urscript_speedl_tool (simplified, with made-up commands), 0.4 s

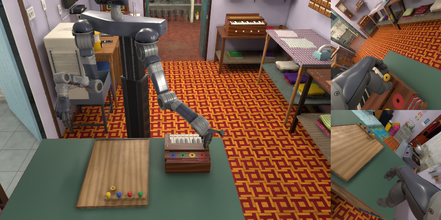R -545 892 1207, 0 100 0, 13 0 -99, 64, tips 15 7 125, 24 86 125, 6 86 125, -10 40 66, -22 39 59. L 219 950 1070, 0 100 1, -42 1 -91, 29, tips 15 -25 124, 23 -69 125, 7 -69 126, -10 -40 66, -21 -39 59. Base. Camera 1890, 0 56 83, 100 0 0

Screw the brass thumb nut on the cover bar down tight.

right: speedl(in_tool([0.000, 0.000, 0.000, 0.00, 0.00, 0.00]), a=5)
right: rq_move(85)
right: set_thumb([0.000, 0.000, 0.000])
right: set_index([0.000, 0.000, 0.000])
right: set_middle([0.000, 0.000, 0.000])
right: set_ring([0.000, 0.000, 0.000])
right: set_little([0.000, 0.000, 0.000])
left: speedl(in_tool([0.003, 0.000, 0.006, 0.00, -0.01, -1.44]), a=5)
left: rq_move(178)
left: set_thumb([0.000, 0.000, 0.000])
left: set_index([0.000, 0.000, 0.000])
left: set_middle([0.000, 0.000, 0.000])
left: set_ring([0.000, 0.000, 0.000])
left: set_little([0.000, 0.000, 0.000])
set_base([0.000, 0.000, 0.000])
